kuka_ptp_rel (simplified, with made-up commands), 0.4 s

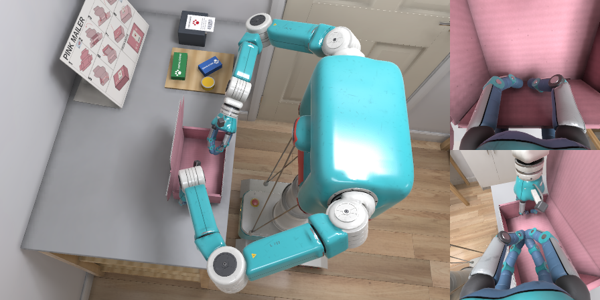R joints 53 41 -61 121 -127 45 -29, 396 18 983, 25 78 -57, 55 -60 -58, 0, tips 0 -7 123, 8 0 124, 0 7 123, -8 0 124. L joints 72 44 -81 97 -102 74 -69, 456 156 872, 3 -3 -100, -75 -67 0, 13, tips 0 15 118, 14 0 119, 0 -12 119, -10 0 118. Torso joints 483. Base. Camera 365 531 2115, 0 -42 -91, -99 -10 5

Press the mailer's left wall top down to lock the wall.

R: PTP_REL {A1 0.42, A2 -4.61, A3 -0.38, A4 -1.19, A5 -4.24, A6 3.82, A7 3.60}
R: SET_ring({ring_x -1.2, ring_y 0.0, ring_z 0.3})
L: PTP_REL {A1 0.07, A2 -0.17, A3 0.24, A4 -0.95, A5 1.48, A6 0.52, A7 -1.17}
L: GRIP(0.0)
